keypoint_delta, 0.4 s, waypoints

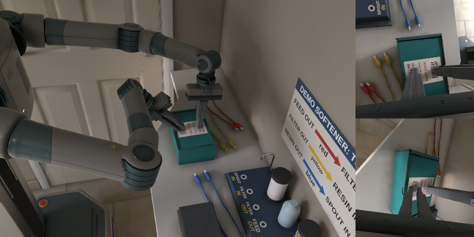R 2 881 894, 64 76 12, 75 -65 14, 11. L 79 880 904, -9 98 -19, -97 -13 -19, 0. Base. Camera 978, 0 68 73, 100 0 0

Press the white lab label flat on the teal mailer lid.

R500488500495504499502498501 L485506497500501500500501500 B500500500
